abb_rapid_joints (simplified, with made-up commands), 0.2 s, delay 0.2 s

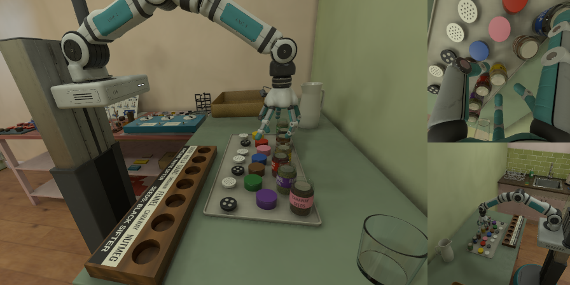R joints 2 61 65 0 54 20, 741 -25 136, 0 0 -100, 93 -37 0, 64, tips 0 -40 146, 113 -37 129, 24 32 147, -24 32 146, -113 -37 129. Torso joints 871. Base. Camera 646 -690 390, -19 90 -40, 98 17 -9
MoveAbsJ [2.2,60.7,64.8,0.1,54.3,19.5], v10, fine, tool0;
g_MoveTo 63.9;
Set_thumb [0.0,-39.9,146.5];
Set_index [113.0,-36.9,129.0];
Set_middle [23.6,32.3,146.8];
Set_ring [-23.6,32.2,146.4];
Set_little [-113.0,-36.9,129.0];
Set_torso [870.6];
Set_base [0.0,0.0,0.0];

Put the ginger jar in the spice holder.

MoveAbsJ [2.6,61.6,63.6,0.1,54.7,15.9], v40, fine, tool0;
g_MoveTo 65.1;
Set_thumb [0.0,-40.9,146.5];
Set_index [113.2,-37.0,129.0];
Set_middle [23.6,32.1,147.0];
Set_ring [-23.7,32.5,147.0];
Set_little [-113.1,-37.0,129.0];
